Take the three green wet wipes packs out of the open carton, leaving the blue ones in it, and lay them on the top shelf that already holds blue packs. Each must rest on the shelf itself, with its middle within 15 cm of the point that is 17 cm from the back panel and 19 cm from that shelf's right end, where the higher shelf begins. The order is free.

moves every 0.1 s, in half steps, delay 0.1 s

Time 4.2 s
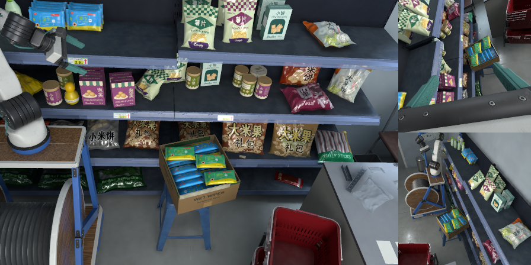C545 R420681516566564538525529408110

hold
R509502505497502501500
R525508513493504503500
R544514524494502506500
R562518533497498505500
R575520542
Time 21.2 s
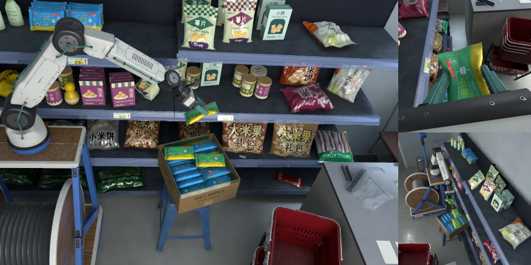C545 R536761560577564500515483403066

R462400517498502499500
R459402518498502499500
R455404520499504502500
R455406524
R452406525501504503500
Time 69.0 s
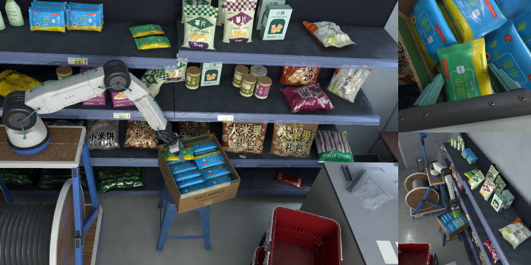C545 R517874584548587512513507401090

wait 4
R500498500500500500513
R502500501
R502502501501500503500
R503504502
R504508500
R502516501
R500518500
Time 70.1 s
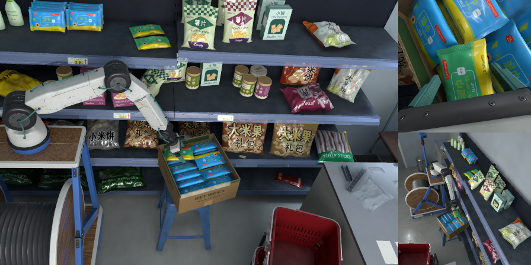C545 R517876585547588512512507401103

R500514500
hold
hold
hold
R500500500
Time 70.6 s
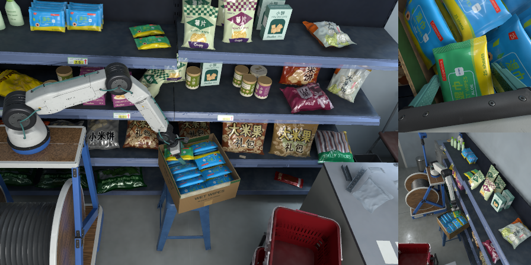C545 R517878585547588512512507401103

R500500500500500500497
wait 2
R500500500500500500497
hold
R500500500500500500497
hold
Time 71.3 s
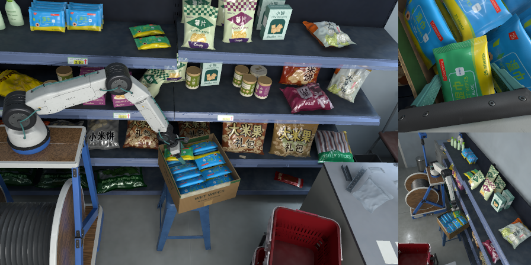C545 R518878585547588512512507401094

R500500500500500500497
hold
R500500500499500502497
hold
R498498499500500500497
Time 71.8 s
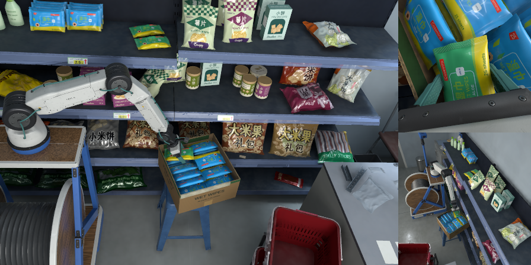C545 R518878585546588512513507401089

hold
R500500500500500500497
hold
R500500500500500500497
hold
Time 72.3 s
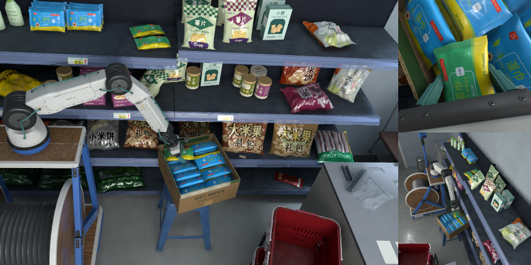C545 R517878585546588512512507401082

R500500500500500500497
hold
R500498500500500500497
hold
R500500500500500500497
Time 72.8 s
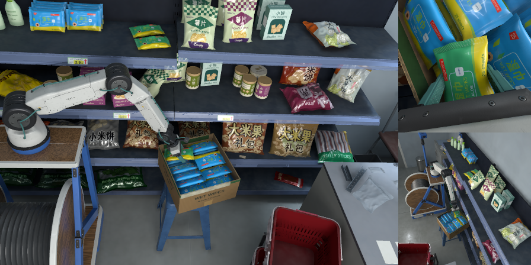C545 R518878585546588512512507401078

hold
R500500500500500500497
hold
R500498500500500500497
hold
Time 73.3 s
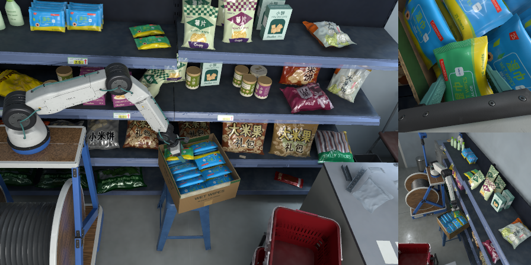C545 R518878585546588512513507401073

R499500497500500500497
hold
R500500500500500500497
hold
R500500500500500500497
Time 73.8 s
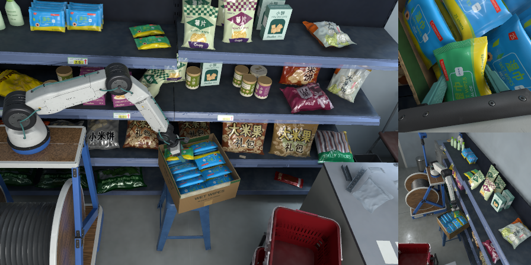C545 R518878585546588512513507401070

hold
R500500500500500500497
hold
hold
hold
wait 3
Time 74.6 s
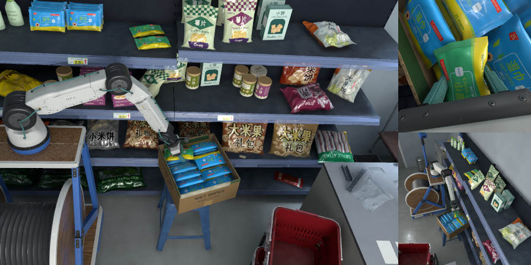C545 R518878585546588512513507401066

hold
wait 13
R498486499
R498472499
R500458500502500501500
R500446500
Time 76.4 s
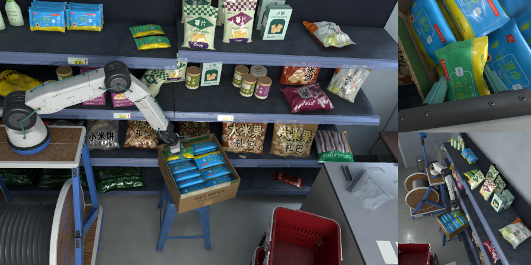C545 R518873585546588513513508401066

R499432497503498499500
R500420496
R498420496503500499500
R495428497503500499500
R495446497501498498500
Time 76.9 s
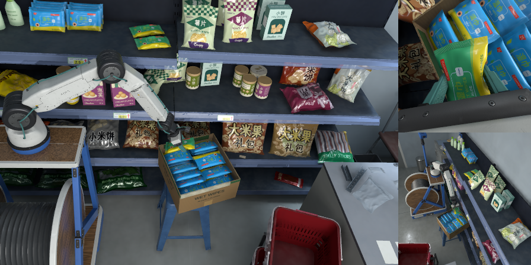C545 R517851584546587515514510401066

R498464496
R498482499
R498494499
hold
hold
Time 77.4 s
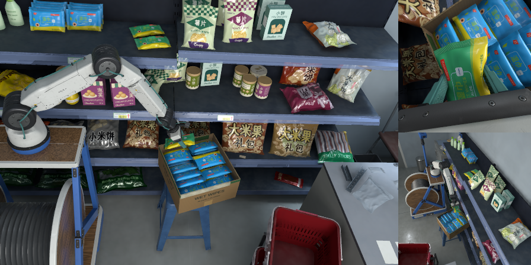C545 R517848584547587515514510402066

hold
hold
hold
hold
hold
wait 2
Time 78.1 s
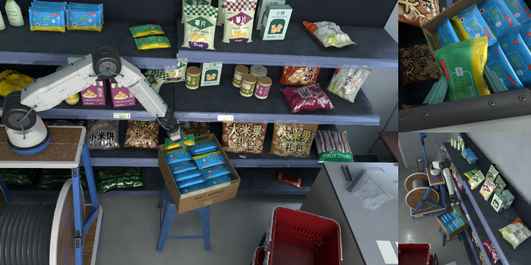C545 R517848584547587515514510401066

hold
hold
hold
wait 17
R500480500501500498500
R499460497502498497500
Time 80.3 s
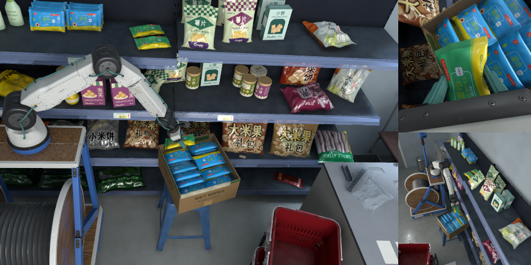C545 R517845584547587516514510402066

R498436496501498494500
R497418493502500492500
R496402491502500489500
R496400491500500488500
R498418492497500489500
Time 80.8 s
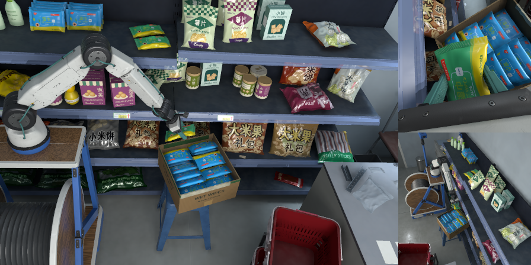C545 R516824582554582516516509402066

R497442493497500493500
R499454495496502495500
R499454495495504497500
R499440495493504496500
R497414493489504496500
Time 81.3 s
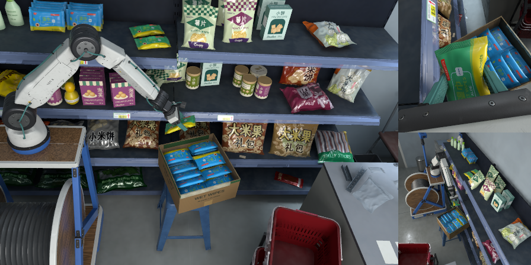C545 R516809580561578515516506401066

R494398490488506497500
R493382489487506499500
R489360487487506499500
R484352488487506502500
R485370491491504504500
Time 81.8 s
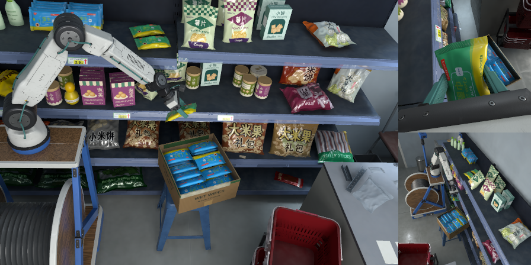C545 R514776577564577503510495401066

R492392490493502503500
R494394490493500503500
R493394491495500504500
R491394495495500504500
R487394495495498501500
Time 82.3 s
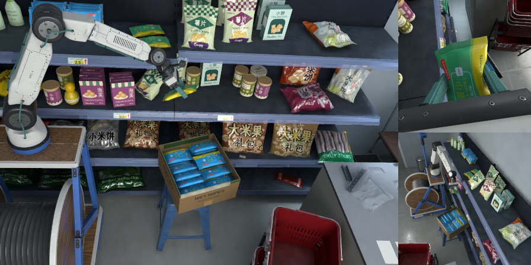C545 R512747575561579499510490401066

R483394497495496501500
R478396498495496501500
R470398503493496500500
R463398508493498500500
R455406513496498500500
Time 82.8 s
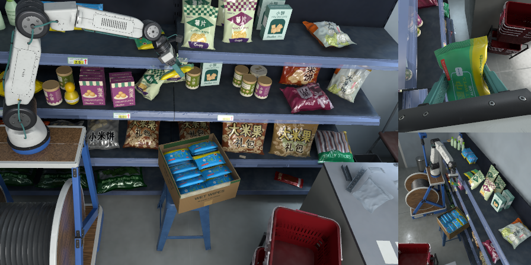C545 R504719576561579496514485402066

R444412520497498501500
R432422527497498501500
R422436533499496502500
R415450537500496504500
R412464543501496505500
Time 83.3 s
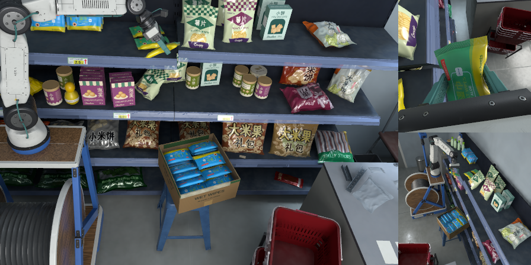C545 R485702584560580497517484403066

R408478545503496507500
R406490548502496508500
R405500553502496508500
R408506557504494509500
R412510562505494508500
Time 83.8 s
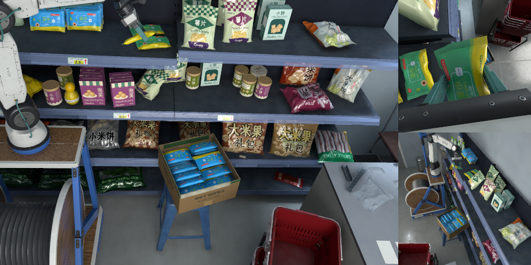C545 R460700598555583501522487403066

R417516569505492508500
R421520574505492508500
R428522581506492506500
R434526584507490504500
R439530587509490505500
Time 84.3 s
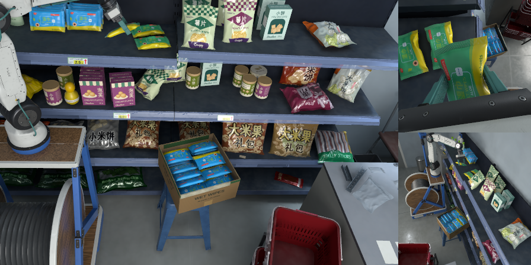C545 R439705618551586509529493405066

R445538584509492505500
R452556576506492506500
R462566559503494507500
R475572538500496507500
R487564518501498505500
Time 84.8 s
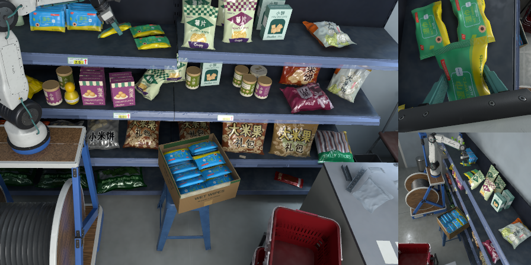C545 R427722637545588515535498406066

R496550507
R499538502
R500532500502498501500
R500524500
R498510499
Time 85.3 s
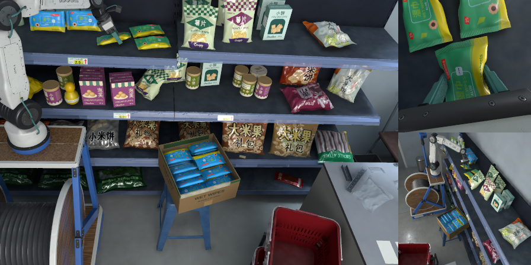C545 R426731637544588517536500407066

R498504499
hold
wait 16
R500502500500500500540
R500502500500500500540
R501502498498500499540
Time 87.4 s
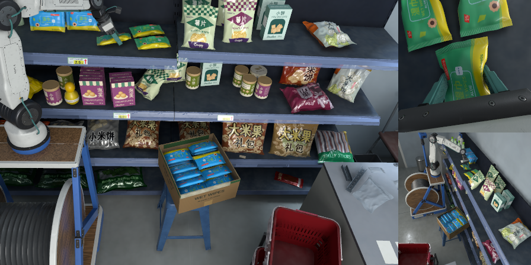C545 R426731637544588518536501407066

R501502498497500501540
R500502500499500502540
R500500500500500500514
hold
hold
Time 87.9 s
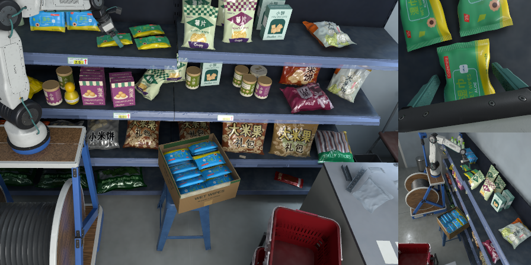C545 R426732637544588517536500407108

R500498500
R500486500
R500472500498500499500
R498454496499502497500
R495438492
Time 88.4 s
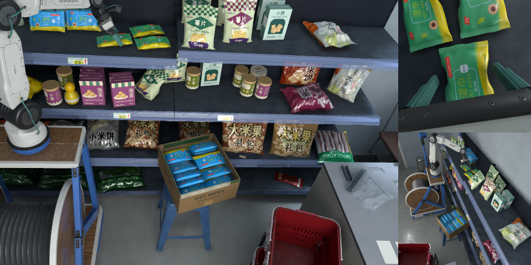C545 R426728637544588516536499407110

R488422486500500496500
R480416479500500496500
R471416471502500497500
R468420467502500497500
R470426468
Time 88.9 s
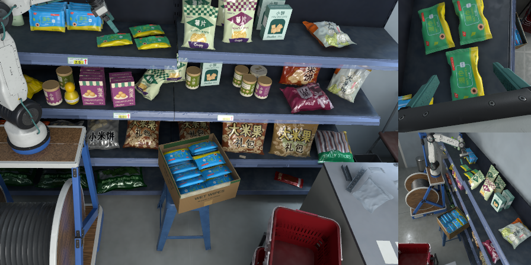C545 R421706631547586517535499406110

R475438471498502499500
R481454477
R486468485497500501500
R492484490496500502500
R497494498
